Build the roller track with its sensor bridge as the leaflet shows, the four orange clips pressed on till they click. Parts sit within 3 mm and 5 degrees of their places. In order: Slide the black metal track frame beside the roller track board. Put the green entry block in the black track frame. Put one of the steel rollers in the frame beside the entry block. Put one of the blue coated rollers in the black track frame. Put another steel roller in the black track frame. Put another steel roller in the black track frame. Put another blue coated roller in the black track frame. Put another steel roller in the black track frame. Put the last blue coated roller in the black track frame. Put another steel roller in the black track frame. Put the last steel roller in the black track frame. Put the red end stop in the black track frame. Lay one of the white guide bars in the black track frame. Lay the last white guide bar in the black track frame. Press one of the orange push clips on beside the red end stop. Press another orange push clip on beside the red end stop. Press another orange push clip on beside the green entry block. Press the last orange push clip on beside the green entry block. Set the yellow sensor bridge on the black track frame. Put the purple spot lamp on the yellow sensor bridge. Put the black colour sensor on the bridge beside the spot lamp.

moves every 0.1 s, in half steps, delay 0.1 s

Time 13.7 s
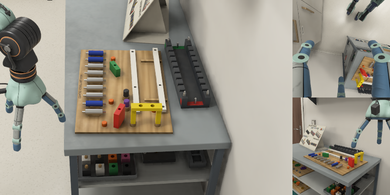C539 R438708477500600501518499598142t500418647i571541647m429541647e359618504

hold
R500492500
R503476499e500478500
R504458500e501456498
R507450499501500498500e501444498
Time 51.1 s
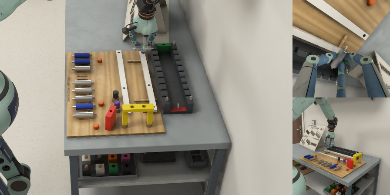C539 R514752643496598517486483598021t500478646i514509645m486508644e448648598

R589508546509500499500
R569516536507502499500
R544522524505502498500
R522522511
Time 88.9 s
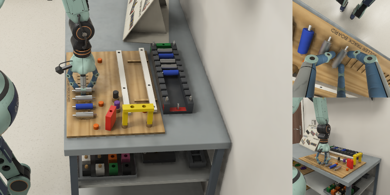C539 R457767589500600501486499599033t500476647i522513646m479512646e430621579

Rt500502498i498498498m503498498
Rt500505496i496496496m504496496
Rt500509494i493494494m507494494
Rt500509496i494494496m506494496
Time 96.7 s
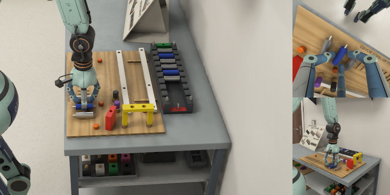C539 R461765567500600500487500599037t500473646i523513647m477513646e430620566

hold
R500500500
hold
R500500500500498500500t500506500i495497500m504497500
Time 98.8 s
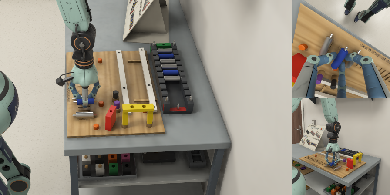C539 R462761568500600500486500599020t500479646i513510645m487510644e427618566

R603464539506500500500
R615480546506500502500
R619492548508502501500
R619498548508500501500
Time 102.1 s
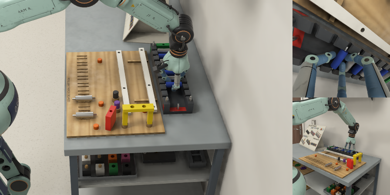C539 R537763599499599516487484598024t500475647i512512643m485512645e461661576

Ri504501501
R500492500
R500480500i505501501
R492464499498498499500i503500501
R479454494t500499500i503500501m497500501
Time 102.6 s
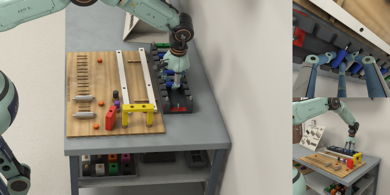C539 R537760599498599516487484598026t500477646i516512644m485512645e460658576

R451454487497500501500i503500501m495500501
R416470479496500500500i504500501
R390484473494500500500t500499500i503500501m496501501
R379494469491500501500i503500501
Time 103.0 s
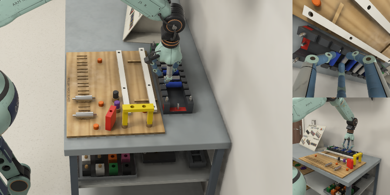C539 R526752596499599514486486598030t500476646i519512645m481512646e453645575

R375500467491500501500
R376504470493500501500
R374504469493500501500
R374504469493500501500
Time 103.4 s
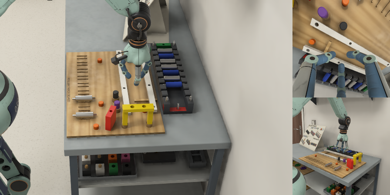C539 R500752589500600509486491599033t500475646i521512646m479513646e439628574

R379506469493500501500
R383510470493500501500
R395516473493500501500
R414522478493500501500
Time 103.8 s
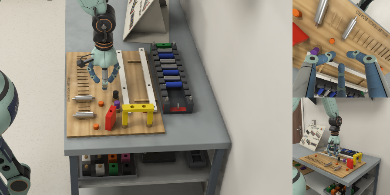C539 R473753582501600504487496599034t500475646i521512646m479513646e426617572

R441526485
R469526492
R488520497
R496510500
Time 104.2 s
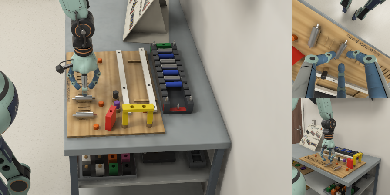C539 R460758578500600501487499599034t500475646i521512646m479513646e424616572

hold
hold
hold
R501516498t500498500i502501500m498501500
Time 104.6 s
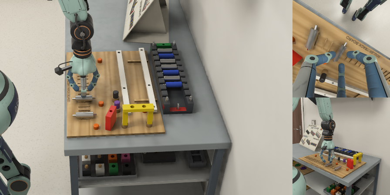C539 R459760578500600501487499599034t500475646i521512646m479513646e425617572

R501530498
R500534500
R500528500
R498516499
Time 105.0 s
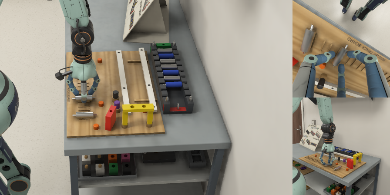C539 R459766578500600501487499599038t500473646i523513646m477514646e431621573

R500504500
hold
hold
Rt500512500i491495500m510494500
hold
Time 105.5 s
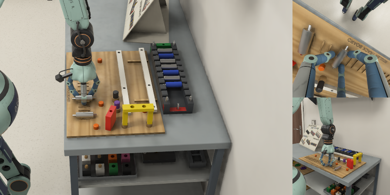C539 R459767578500600501487499599035t500475647i522513646m478513646e431621573

Rt500507500i491495500
Rt500501498i499499498m501498498
Rt500504496i496496496m504496496
Rt500508495i493494494m507494494
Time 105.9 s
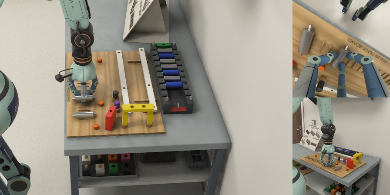C539 R459767578500600500487500599026t500478647i517511646m484511647e431621573

Rt500508496
Rt500509497i493494497m507493496
Ri495494498m505493497
Ri496494498m504493498
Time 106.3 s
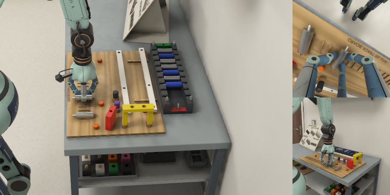C539 R459767578500600501487499599021t500479646i513511644m487511644e431621573

hold
hold
R500488500
R504472500t500509496i497493498m503493498
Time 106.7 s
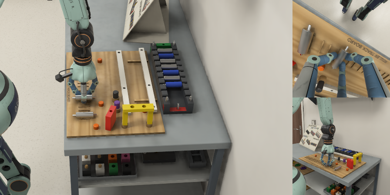C539 R459766578500600501487499599020t500479646i513511644m487510645e430621573

R521452502500498500500
R543440506502498501500
R575448511504500501500
R604464514506502500500
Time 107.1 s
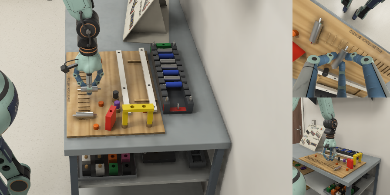C539 R466756579500600502486498599020t500479646i513510644m487510645e425617572

R621480516506500500500i496495497m504495497
R625490516506500500500
R625496516506500500500
R623498517508500501500
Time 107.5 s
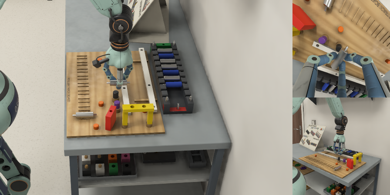C539 R495752583498600507486493599018t500479646i512510644m489510644e437625571

R623498517509500499500
R623498517507500499500
R621500516507502499500
R613506515507502499500
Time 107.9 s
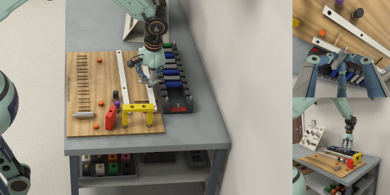C539 R518751587497599512486488598018t500479646i512510644m489510644e447636572

R596514513
R574522510503500497500
R545524507503500497500
R523522503503500499500
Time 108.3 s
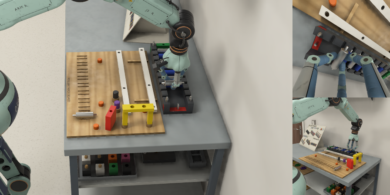C539 R537755589497599515486485598018t500479646i512510644m489510644e459655572

R509512499
hold
hold
hold
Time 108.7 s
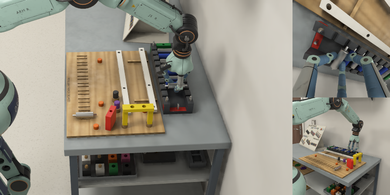C539 R539757589497599516486484598018t500479646i512510644m489510644e461660572

R497512501
R497522501
R499524502
R500520500
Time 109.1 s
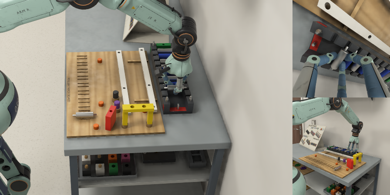C539 R538761590498599516486484598018t500479646i512510644m489510644e461661572

R500512500
hold
hold
Rt500506498i499496499m503496498
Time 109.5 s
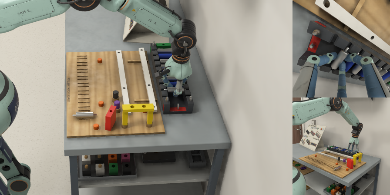C539 R538762590498599516486484598018t500480646i511510643m489510644e462662572

Rt500502499i499499499m501499499
Rt500499500i501501500m499501500
Rt500497500i503501500m497501500
Rt500497500i503501500m497501500
hold
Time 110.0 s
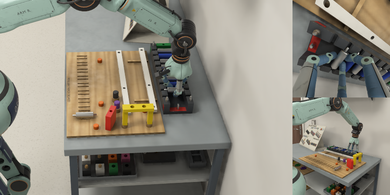C539 R538762590498599516486484598021t500478646i512511643m488511644e462662572

R500498500
R500486500i502500501m497501501
R498470499i505500502m495501502
R483452493i506501503m495501502
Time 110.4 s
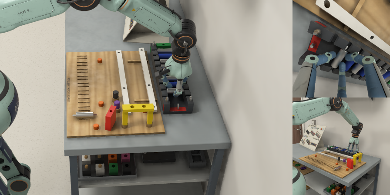C539 R538760590498599516486484598026t500476646i515512644m485512644e461660572

R465444484498502499500i505501502m495500501
R432450471496500500500t500499500i504501501m497500501
R400468458494500500500i502500501
R384484449494500500500
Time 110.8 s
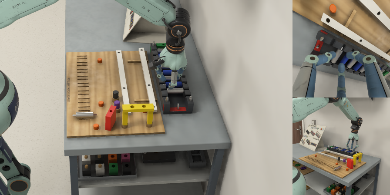C539 R528750585498599514487486598033t500475646i520513646m479512646e451641570

R375494446493500501500m499500500
R374500448491500501500
R374500448491500501500
R373500445491498501500
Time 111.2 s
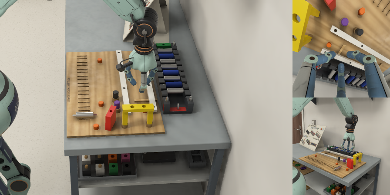C539 R505749575500600509487491599034t500475646i521512647m479512646e439628567

R375502446493498501500
R379508447493500501500
R384518451493500501500
R408534461493500501500
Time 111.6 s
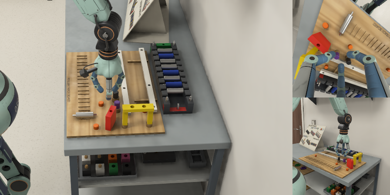C539 R478749563501600504487496599034t500475646i521512647m478512646e425616563

R436546472
R464544483
R486534492497500501500
R496518499
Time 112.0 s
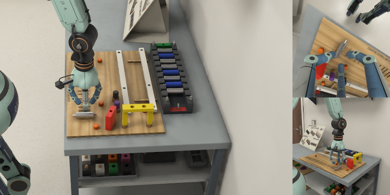C539 R462758556500600501487499599034t500475646i521512647m478512646e426617560

hold
hold
R500516500t500498500i502501500m499501500
R500530500
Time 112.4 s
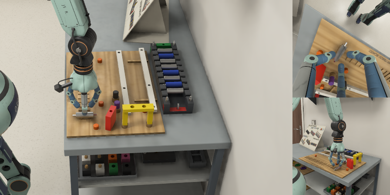C539 R462760556500600500487500599034t500475646i521512647m478512646e427618560

R500534500t500499500
R500528500
R500516500
hold
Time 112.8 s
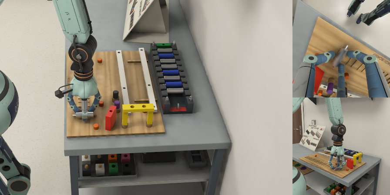C539 R462766556500600500486500599037t500473646i523513647m477513646e432621560

hold
Rt500505500i495497500m505497500
Ri496498499m503498500
Rt500504499i494496498m505497498
Rt500507498i490494496m510494496
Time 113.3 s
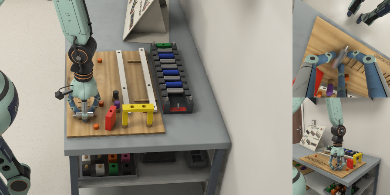C539 R462767556500600500486500599030t500477646i520512647m480512647e433622560

R500500500t500508497i488493495m511493495
hold
Rt500508497i491493496
Rt500509497i497493498
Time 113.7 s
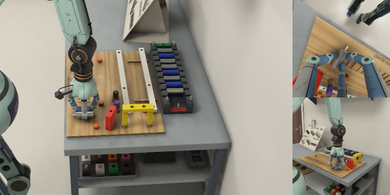C539 R462767556500600500486500599020t500479646i512511644m487511644e433622560

Rm504493498
Ri498492498
hold
R501498498
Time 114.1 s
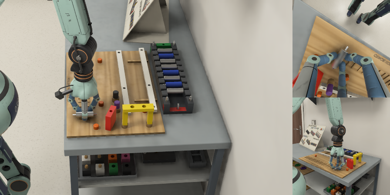C539 R462767556500600500487500599020t500479646i512511645m487511645e433622560

R501488498t500509496i499491498m503492497
R503470499
R506444502t500507497i501493499m501493498
R517422507t500507497i502496500m498495500
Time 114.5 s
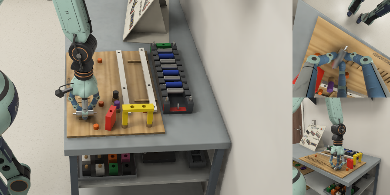C539 R462764556500600500487500599019t500478647i513509645m488510644e430620560

R542416513502500501500i501495499m499494499
R567422520504500501500t500510496i500494499m500493499
R594446529506500502500t500512495i499494498m501493498
R611470534508500501500t500511496
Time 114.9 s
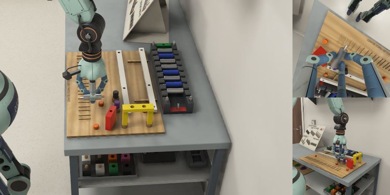C539 R474745560500600502487498599020t500478647i513508645m487509644e421614563

R620490535508500501500m501493498
R620498535506500500500i500494499
R621500538507500499500
R621500538507502499500
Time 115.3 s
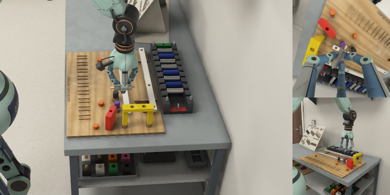C539 R499743568498600507487493599020t500478647i513508645m487509644e436624564

R621502538507502499500
R621508536509500499500
R616520533507500499500
R602536530507502499500
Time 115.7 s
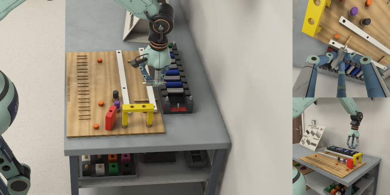C539 R522743575498599512487488598020t500478647i513508645m487509644e448637566

R575550523
R546556514
R521546506
R508534501501500498500t500511495i501494499m500493498
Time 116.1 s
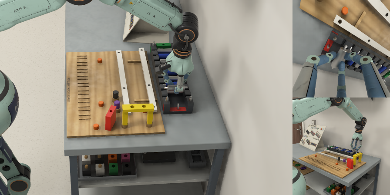C539 R539754581497599515488485598020t500478647i513508645m487509644e461658568

R503518499
hold
hold
hold
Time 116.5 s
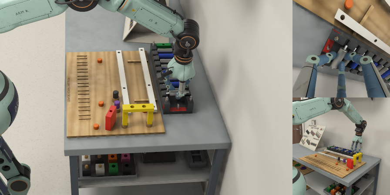C539 R540757581498599515488485598020t500477647i513508645m487508644e461660568

R499510502500502500500
R499520502500506500500
R499524502
R499520502
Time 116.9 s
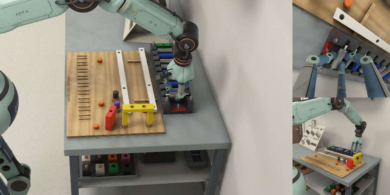C539 R539760581498599515490485598020t500477647i513508645m487508644e461660568

R500512500
hold
hold
hold
Rt500506498i500497500m500497500
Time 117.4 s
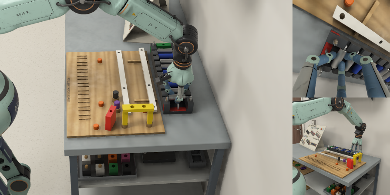C539 R539762581498599515490485598020t500478647i513508645m487508644e462662568

Rt500501500i499500500m500499500
Rt500498500i502501500m498501500
Rt500497500i503501500m497501500
hold
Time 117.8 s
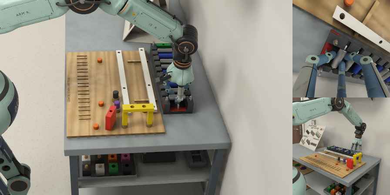C539 R539762581498599515490485598022t500475647i514509645m487510644e462662568

hold
Rt500501500
Ri502500500m499500500
R500494500
R500480500
R494460498500504500500
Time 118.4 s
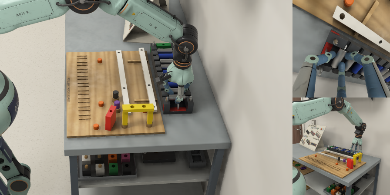C539 R539761581498599515490485598026t500475647i517510645m484510644e462661568

R483440495499512502500i503502501m497501501
R464434488499528504500i503502501m496502501
R444444480495546507500i504502501m495502501
R427462473494558509500m496501501
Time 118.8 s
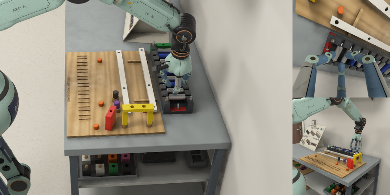C539 R534749579499599514505486599030t500475647i519511646m482511645e455647567

R419478470494562509500i502501501
R417490471494566509500
R417496471494566509500m499501501
R418498469495566507500
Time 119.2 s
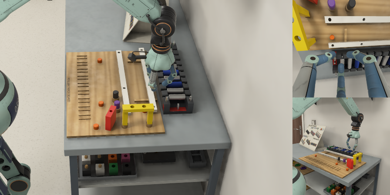C539 R517745573500599511551491585033t500475647i522512647m479512646e443632565

R418498469493566506500
R419498470493566506500
R422498469495566507500
R426498464496566505500
